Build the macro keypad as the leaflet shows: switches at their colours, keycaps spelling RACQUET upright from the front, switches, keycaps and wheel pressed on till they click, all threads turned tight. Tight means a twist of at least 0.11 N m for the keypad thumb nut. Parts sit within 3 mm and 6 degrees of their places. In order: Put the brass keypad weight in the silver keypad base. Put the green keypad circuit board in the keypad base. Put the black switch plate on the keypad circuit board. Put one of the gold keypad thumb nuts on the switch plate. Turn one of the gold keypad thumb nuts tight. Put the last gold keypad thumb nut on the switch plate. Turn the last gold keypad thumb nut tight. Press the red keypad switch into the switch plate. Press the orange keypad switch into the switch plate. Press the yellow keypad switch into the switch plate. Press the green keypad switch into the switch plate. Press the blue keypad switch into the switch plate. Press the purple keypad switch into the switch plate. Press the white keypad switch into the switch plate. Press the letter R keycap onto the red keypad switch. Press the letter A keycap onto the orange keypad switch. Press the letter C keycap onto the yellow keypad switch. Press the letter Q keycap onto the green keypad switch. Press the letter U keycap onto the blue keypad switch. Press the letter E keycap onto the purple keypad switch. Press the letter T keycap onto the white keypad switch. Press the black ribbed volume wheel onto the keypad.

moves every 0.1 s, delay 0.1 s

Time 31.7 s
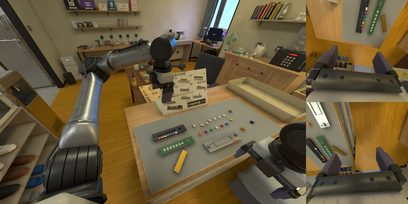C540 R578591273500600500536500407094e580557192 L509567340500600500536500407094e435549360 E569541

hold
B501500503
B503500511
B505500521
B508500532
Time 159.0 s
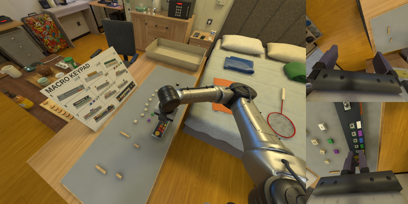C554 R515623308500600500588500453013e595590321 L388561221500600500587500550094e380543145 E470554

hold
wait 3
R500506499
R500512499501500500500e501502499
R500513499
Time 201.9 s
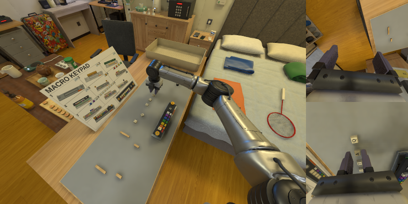C554 R502632365500600500589500454025e574591325 L388561221500600500587500550094e380543145 E470554

R500517500500501500500
R500515500
R500510500e500501500
hold
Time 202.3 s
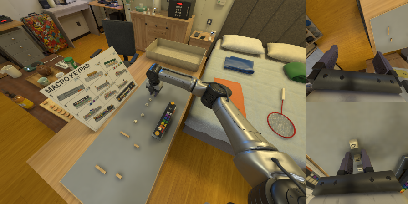C554 R502639365500600500588500453025e573593324 L388561221500600500587500550094e380543145 E470554

hold
R500500500
R500501500500500500475
hold
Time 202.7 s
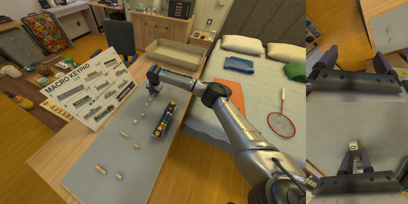C554 R502639365500600500588500453025e573593324 L388561221500600500587500550094e380543145 E470554

R500500500
hold
hold
hold
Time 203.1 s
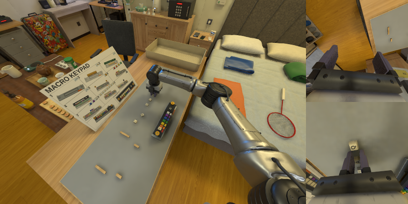C554 R502639365500600500588500453017e573593324 L388561221500600500587500550094e380543145 E470554

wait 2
R500487500
R500473498
R502464490
R504465478
